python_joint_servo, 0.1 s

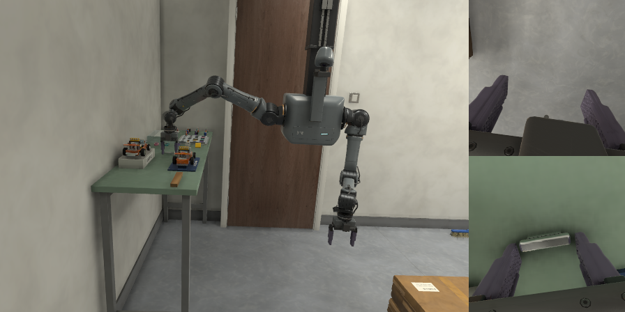R joints 152 58 81 75 49 39 116, 16 -818 868, 0 0 -100, -6 100 0, 68. L joints 6 -2 -18 88 -3 -94 21, 450 108 583, 0 0 -100, 0 -100 0, 94. Torso joints 285. Base. Camera 1813 -384 1325, -97 -3 -25, -4 100 5
right.servo_j([2.648, 1.013, 1.411, 1.306, 0.848, 0.677, 2.025])
right.gripper.move(0.068)
left.servo_j([0.110, -0.039, -0.312, 1.531, -0.049, -1.647, 0.363])
left.gripper.move(0.094)
torso.move(0.285)
base.move(0.000, 0.000, 0.000)

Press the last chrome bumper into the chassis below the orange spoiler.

right.servo_j([2.647, 1.013, 1.412, 1.308, 0.847, 0.675, 2.024])
right.gripper.move(0.028)
